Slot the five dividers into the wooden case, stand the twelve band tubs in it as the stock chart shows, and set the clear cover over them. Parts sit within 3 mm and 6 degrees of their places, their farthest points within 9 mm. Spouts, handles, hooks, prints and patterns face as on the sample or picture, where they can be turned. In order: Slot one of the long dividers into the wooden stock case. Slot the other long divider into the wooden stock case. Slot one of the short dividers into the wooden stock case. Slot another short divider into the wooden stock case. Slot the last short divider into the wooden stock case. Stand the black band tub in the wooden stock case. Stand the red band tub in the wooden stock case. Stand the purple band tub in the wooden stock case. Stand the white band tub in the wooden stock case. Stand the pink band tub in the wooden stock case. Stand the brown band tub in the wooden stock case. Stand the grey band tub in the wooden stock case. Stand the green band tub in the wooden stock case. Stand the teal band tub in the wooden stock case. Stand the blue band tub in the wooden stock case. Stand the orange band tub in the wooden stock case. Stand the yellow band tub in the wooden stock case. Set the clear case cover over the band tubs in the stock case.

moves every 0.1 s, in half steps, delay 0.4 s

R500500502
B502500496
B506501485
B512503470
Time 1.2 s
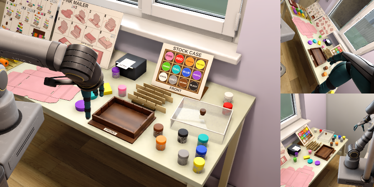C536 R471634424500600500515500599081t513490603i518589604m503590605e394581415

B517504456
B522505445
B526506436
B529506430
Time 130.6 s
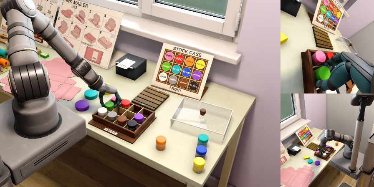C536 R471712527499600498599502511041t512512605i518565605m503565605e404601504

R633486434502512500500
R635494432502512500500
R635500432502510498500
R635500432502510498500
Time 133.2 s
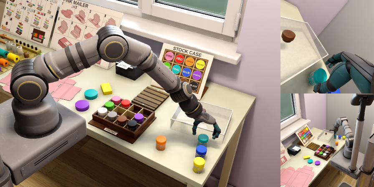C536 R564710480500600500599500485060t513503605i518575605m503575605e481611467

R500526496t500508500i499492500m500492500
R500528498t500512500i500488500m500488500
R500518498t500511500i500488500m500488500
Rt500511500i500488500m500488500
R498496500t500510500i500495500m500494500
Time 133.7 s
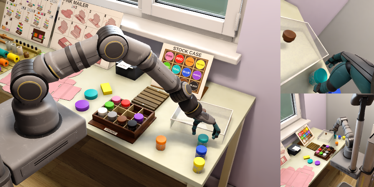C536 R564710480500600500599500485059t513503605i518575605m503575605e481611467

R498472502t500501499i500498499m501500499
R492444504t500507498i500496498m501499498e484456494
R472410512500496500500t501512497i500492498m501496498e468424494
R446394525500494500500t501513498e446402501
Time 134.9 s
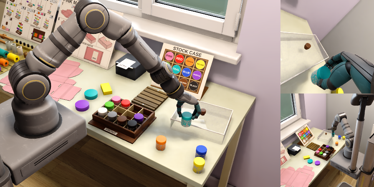C536 R545694490501600500600499493033t513515604i518561605m503561605e464592476

R373502564500484500500
R365504568500484500500
R363504568500482500500
R367512564500482500500
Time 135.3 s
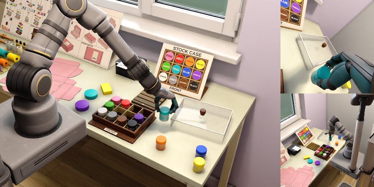C536 R525696499500600500600500501033t513515604i518561605m503561605e445593496

R379522560500484500500
R409534545500488500500
R442540529
R474532512498496502500
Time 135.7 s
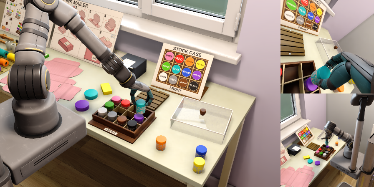C536 R501697511501600500599499511033t513515604i518561605m503561605e421594503

hold
hold
hold
hold
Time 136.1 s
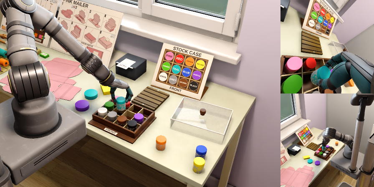C536 R483702520501600500598499519033t513515604i518561605m503561605e404599503

hold
hold
hold
hold
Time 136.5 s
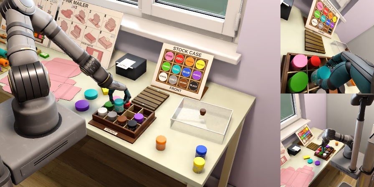C536 R482704521500600500598500520033t513515604i518561605m503561605e404600504

R504506498502500504500e508502504
R504516496504500506500e510510510
R504526496e506524516
R502532498e496536520
R502532500e492538518
R502530498e492536516
R502524498
R500516500
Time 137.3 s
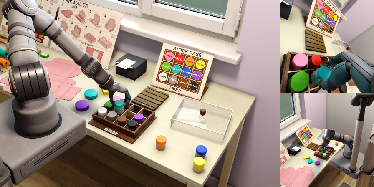C536 R482706520498600502598502520033t513515604i518561605m503561605e405602506

R500508500
hold
hold
hold
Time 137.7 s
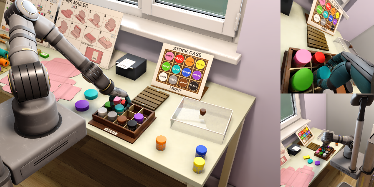C536 R482712520498600501598502520033t513515604i518561605m503561605e404608509

R502500500t501507499i500496499m500498499
Rt499500500i500499500m500499500
Rt500499500i500501500m500501500
Rt500499500i500502500m500502500
R502498500t500499500i500503500m500503500
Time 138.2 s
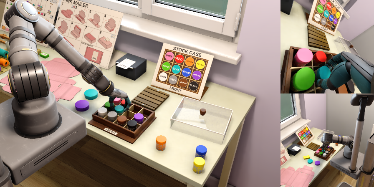C536 R482713520498600502598502520033t513515604i518561605m503560605e403610509

R502494500t500498500i500503500m500503500
R504474498t500492500i500509500m500509500
R510454492t500489500i500512500m500512500
R540442471500496500500t500492500
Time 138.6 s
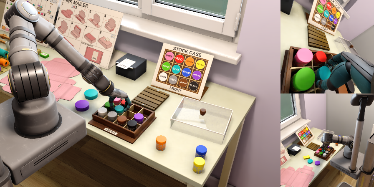C536 R482713520498600501598502520037t513513604i518562606m503562605e403610509

R573446449500490500500t500497500e550472497
R603462429500486500500e572504517
R617478416500486500500e592526527
R625492410500484498500e608548531
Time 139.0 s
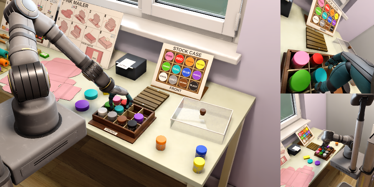C536 R483708520498600502598502520056t513505605i518573606m503572605e404605507

R625500410500484498500
R625502410500484498500
R625502410500484498500
R625500410500484498500
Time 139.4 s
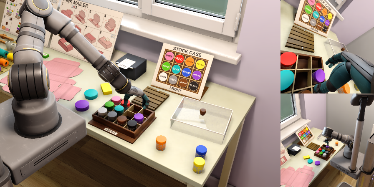C536 R501701507498600501596502528060t513503605i518576606m503575605e416604509

R625502410500484498500
R625504410500486498500
R625508410500486496500e619554426
R617518414500486496500
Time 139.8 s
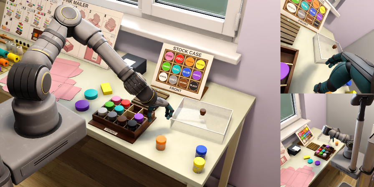C536 R524701491499600501592501538060t513503605i518576606m503575605e440613510

R605528425500486498500
R575536445500490498500
R546536467
R520526488
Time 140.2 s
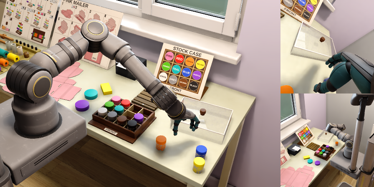C536 R547703474499600500588500547060t513503605i518576606m503575605e463621500

hold
hold
hold
R502514500t500503500i500498500m500497500
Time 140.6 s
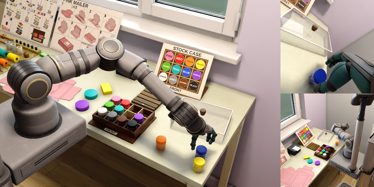C536 R559709465500600500585500552060t513503605i518576606m503575605e477630486

R502528500t500508500i500493500m500492500
R500530500t500512500i500489500m500488500
R500518500t500511500i500489500m500488500
Rt500511500i500488500m500488500
R500496500t500510500m500495500
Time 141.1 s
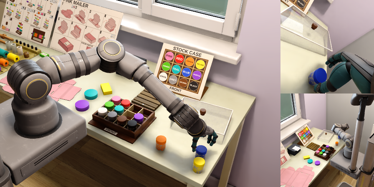C536 R560710465500600500585500552059t513504605i518575606m503575605e478632485

R498474502t500499500i500499500m500499500e494492510
R492450506t501505499i500497499m500498499
R472422520500502500500t501511497i500493498m500496498
R447408539498504500500t501515497i499492498m500495498
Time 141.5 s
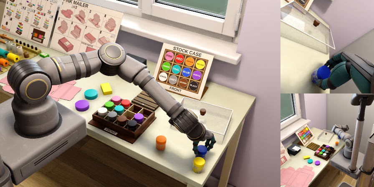C536 R560714465500600500586500552035t513515605i518563606m503562606e478634484

R419422561500506500500e423432577
R397448575500506500500t501515497i499490498m501494499
R387474584500508502500
R381486586500508502500e381454568
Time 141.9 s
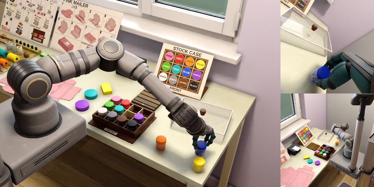C536 R558707466500600500586499552034t513515605i518561606m503561605e476630487

R381494586500508502500
R381494586500508502500
R381494586500508502500
R381492586500508502500
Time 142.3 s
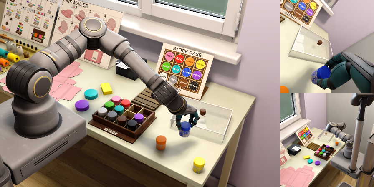C536 R542696478501600500588499548033t513516604i517561605m503561605e460618502

R383494586500508502500
R385500584500508502500
R399522573500508502500
R417542561500506500500
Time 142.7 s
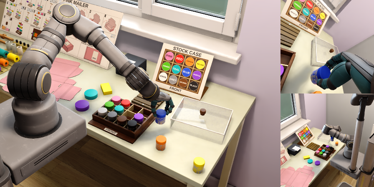C536 R520694494501600500590499543033t513516604i518561605m503561606e436610510

R449552539500504500500
R474550520
R492534506
hold
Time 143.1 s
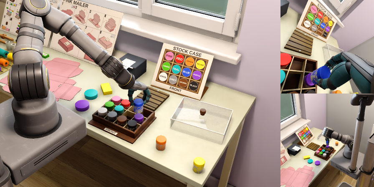C536 R499695509500600500592500538033t513516604i518561605m503561606e413603508

hold
hold
R502506498498500502500
R502516498496500504500
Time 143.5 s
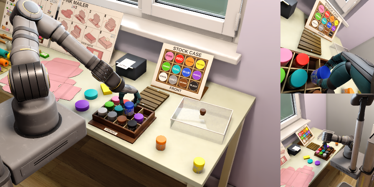C536 R492703514501600500593499536033t513516604i518561605m503561606e407610510

R502526498
R502532498
R502532498
R502530500
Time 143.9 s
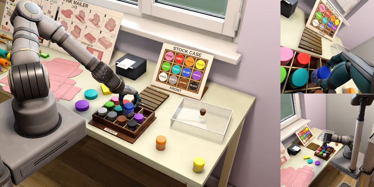C536 R492705514500600500593500537033t513516604i518561605m503561606e407610510

R500524500
R502516500
R502508500
hold
